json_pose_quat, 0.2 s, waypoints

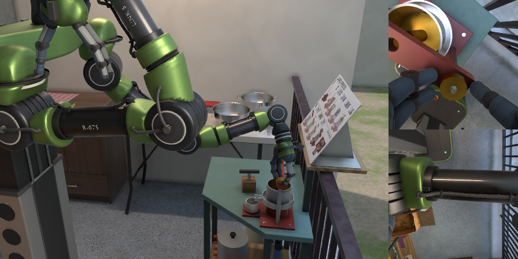R 237 -244 1569, 0 0 -100, 100 0 0, 126, tips 0 -75 146, 12 74 147, -12 74 147. L 699 341 1021, -1 0 -100, 52 -85 0, 36, tips 0 27 146, 12 -26 147, -12 -26 147. Base. Camera 631 -930 1762, -19 90 -40, 98 20 -1
{"right": {"position": [0.237, -0.244, 1.569], "rotation": [0.001, -0.707, -0.707, 0.001], "gripper": 0.126, "thumb": [0.000, -0.075, 0.146], "index": [0.012, 0.074, 0.147], "middle": [-0.012, 0.074, 0.147]}, "left": {"position": [0.699, 0.341, 1.021], "rotation": [0.001, 0.962, 0.272, -0.003], "gripper": 0.036, "thumb": [0.000, 0.027, 0.146], "index": [0.012, -0.026, 0.147], "middle": [-0.012, -0.026, 0.147]}, "base": [0.000, 0.000, 0.000]}

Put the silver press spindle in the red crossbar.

{"left": {"position": [0.699, 0.341, 1.028]}}
